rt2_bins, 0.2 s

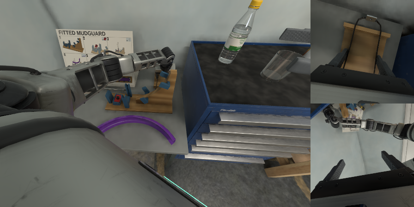R 406 -70 1163, -5 100 -7, -100 -5 -2, 110. L 632 294 782, 34 18 -92, 47 -88 0, 83. Base. Head 31 53. Camera 103 39 1262, 52 32 -80, 52 -85 0

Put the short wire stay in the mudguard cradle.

0 128 128 128 128 128 128 0 128 128 133 128 128 128 85 128 128 128 128 128
